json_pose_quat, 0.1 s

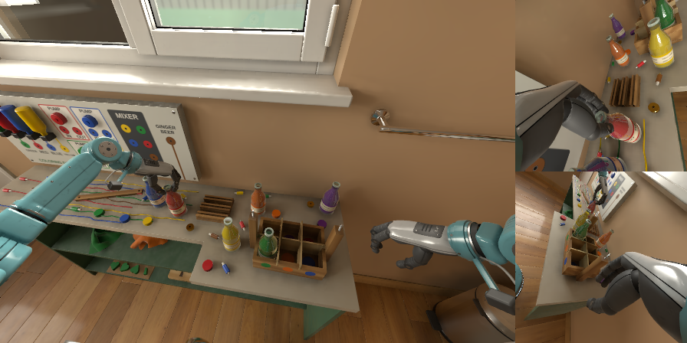R 360 -261 192, 0 0 -100, 62 78 0, 35, tips 15 22 124, 21 72 125, 4 72 125. L 520 372 138, 0 0 -100, -66 75 0, 18, tips 15 -29 125, 22 -62 126, 4 -62 125. Base. Camera 127 11 639, 72 10 -69, 14 -99 0
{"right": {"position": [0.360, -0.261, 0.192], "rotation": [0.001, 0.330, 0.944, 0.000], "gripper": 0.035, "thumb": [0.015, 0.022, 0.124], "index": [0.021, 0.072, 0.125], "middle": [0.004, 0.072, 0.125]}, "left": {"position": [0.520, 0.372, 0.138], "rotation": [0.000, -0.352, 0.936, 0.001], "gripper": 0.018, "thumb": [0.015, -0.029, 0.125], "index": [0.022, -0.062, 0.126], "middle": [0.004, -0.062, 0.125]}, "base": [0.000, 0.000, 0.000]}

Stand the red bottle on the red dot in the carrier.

{"right": {"thumb": [0.016, 0.021, 0.124], "index": [0.021, 0.073, 0.126]}, "left": {"position": [0.520, 0.372, 0.139], "gripper": 0.003, "thumb": [0.016, -0.042, 0.121], "index": [0.021, -0.052, 0.123], "middle": [0.004, -0.057, 0.123]}}
